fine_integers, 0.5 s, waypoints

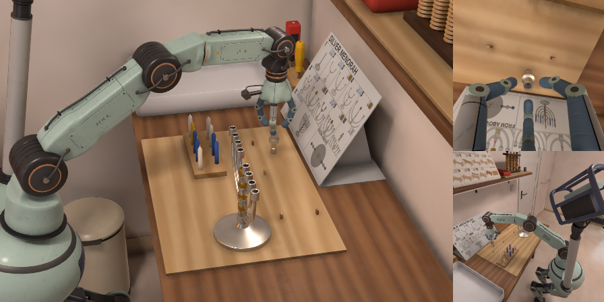R 615 140 103, 0 0 -100, 40 92 0, 44, tips 0 -30 146, 26 15 146, -26 15 146. Base. Camera 27 -1601 1201, 21 81 -54, 97 -25 0
61526,13964,10255,-6350,-30722,40,4408,0,-3020,14637,2576,1465,14622,-2638,1487,14645,0,0,0

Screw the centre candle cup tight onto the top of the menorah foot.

61596,13961,5877,-6382,-30722,29,4442,0,-3059,14631,2590,1462,14617,-2658,1467,14637,2,2,0
